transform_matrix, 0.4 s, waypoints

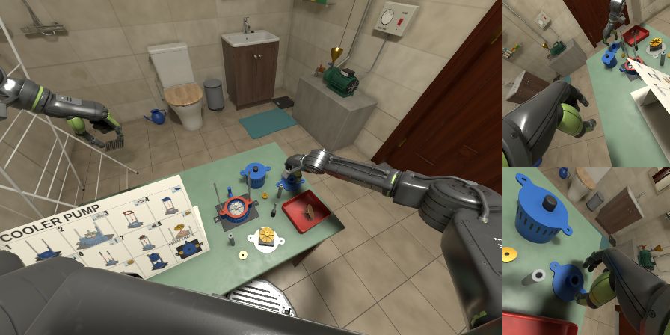R 583 -76 65, 6 -13 -99, 85 52 -2, 53, tips 15 13 124, 23 81 125, 6 81 125, -10 40 66, -21 39 60. L 385 481 337, 0 0 -100, -72 70 -1, 17, tips 15 -24 124, 15 -70 125, 7 -43 74, -10 -41 67, -21 -39 60. Base. Head 11 50. Camera 99 18 663, 63 12 -77, 19 -98 0
right matrix: -0.522 0.851 0.063 0.583 0.840 0.525 -0.135 -0.076 -0.147 -0.018 -0.989 0.065; gripper: 0.053; thumb: 0.015 0.013 0.124; index: 0.023 0.081 0.125; middle: 0.006 0.081 0.125; ring: -0.010 0.040 0.066; little: -0.021 0.039 0.060
left matrix: -0.695 -0.719 0.004 0.385 -0.719 0.695 -0.004 0.481 0.000 -0.005 -1.000 0.337; gripper: 0.017; thumb: 0.015 -0.024 0.124; index: 0.015 -0.070 0.125; middle: 0.007 -0.043 0.074; ring: -0.010 -0.041 0.067; little: -0.021 -0.039 0.060
base: 0.000 0.000 0.000
head: 0.196 0.873

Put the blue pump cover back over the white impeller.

right matrix: -0.513 0.855 0.074 0.584 0.845 0.518 -0.131 -0.075 -0.150 -0.005 -0.989 0.053; index: 0.023 0.081 0.126
left matrix: -0.696 -0.718 0.004 0.384 -0.718 0.696 -0.004 0.481 0.001 -0.006 -1.000 0.337; little: -0.022 -0.039 0.059
head: 0.194 0.873
